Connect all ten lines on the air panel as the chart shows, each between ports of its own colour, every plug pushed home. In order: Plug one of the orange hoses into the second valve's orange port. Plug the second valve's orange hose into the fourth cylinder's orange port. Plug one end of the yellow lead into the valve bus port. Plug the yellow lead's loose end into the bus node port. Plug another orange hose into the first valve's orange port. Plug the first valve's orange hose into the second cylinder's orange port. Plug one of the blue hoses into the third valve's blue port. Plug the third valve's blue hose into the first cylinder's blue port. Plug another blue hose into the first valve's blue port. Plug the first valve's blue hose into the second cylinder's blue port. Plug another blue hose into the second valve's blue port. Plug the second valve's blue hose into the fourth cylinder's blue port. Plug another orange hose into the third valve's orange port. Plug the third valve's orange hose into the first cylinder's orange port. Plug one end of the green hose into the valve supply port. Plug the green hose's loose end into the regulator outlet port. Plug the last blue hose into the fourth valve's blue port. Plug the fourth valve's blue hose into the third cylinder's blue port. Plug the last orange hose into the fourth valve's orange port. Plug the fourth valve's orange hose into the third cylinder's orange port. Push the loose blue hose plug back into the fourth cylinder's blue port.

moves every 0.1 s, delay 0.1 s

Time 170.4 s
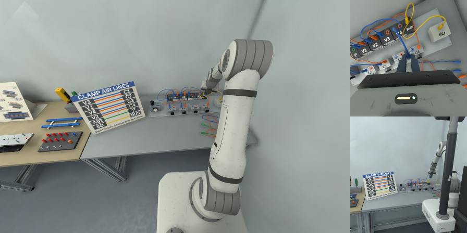C550 R560642430505589546597507477012e546534328

R504526508514501496500
R503525506512502496500
R503527504507503495500
R502527504501504495500
R500527503498503496500
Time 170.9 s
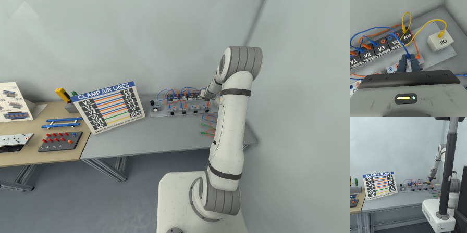C550 R563656434513575565597505475012e546541336

R500526502498502497500
R500523502
R499520503499500500500
R499512502
R499504500500500500500
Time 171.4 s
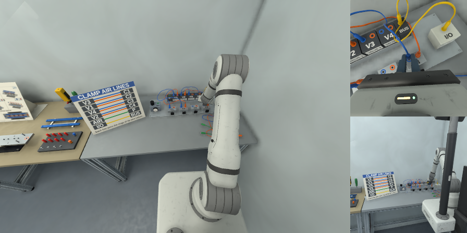C550 R563669436518576562596500472012e546549344

hold
hold
R501504500502500499500
R501507500504500499500
R500507500
